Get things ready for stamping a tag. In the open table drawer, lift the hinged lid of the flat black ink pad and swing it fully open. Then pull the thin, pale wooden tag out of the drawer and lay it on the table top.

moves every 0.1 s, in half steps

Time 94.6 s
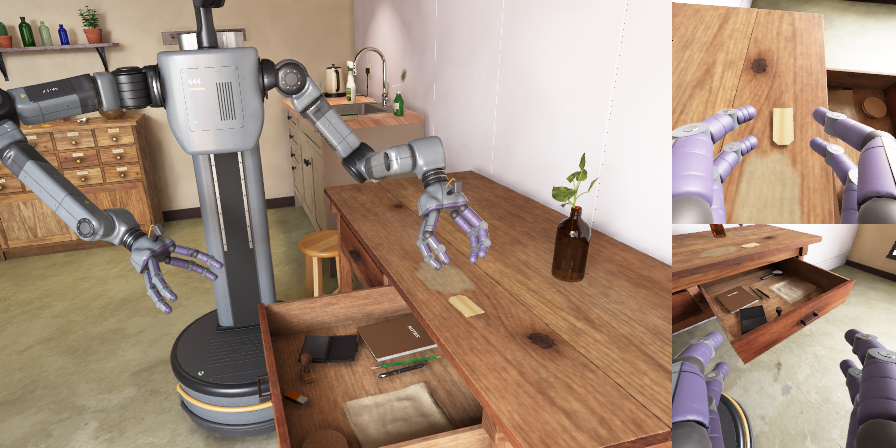C521 R405639510578553466460500408151t522412676i522587676m478587676r478413676e278533559 L565619492518577439404499471071t522545675i522455676m478454676r478546676e518596631

hold
hold
hold
hold
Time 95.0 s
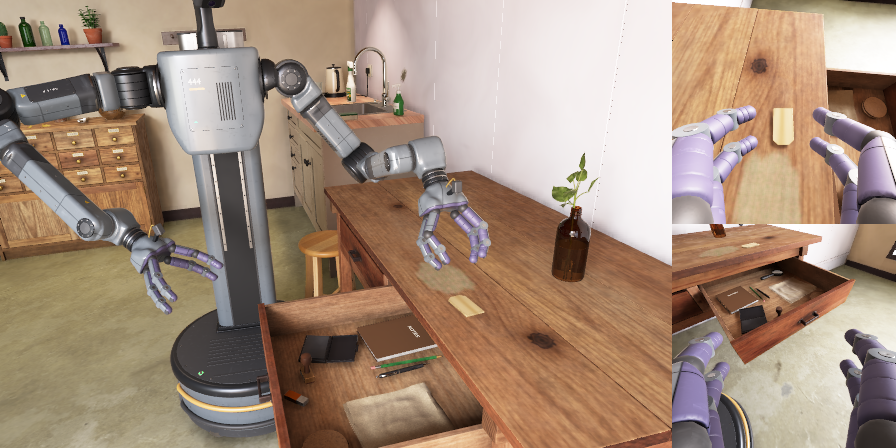C521 R405639510578553466460500408151t522412676i522587676m478587676r478413676e278533559 L565619492518577439404499471071t522545675i522455676m478454676r478546676e518596631

done
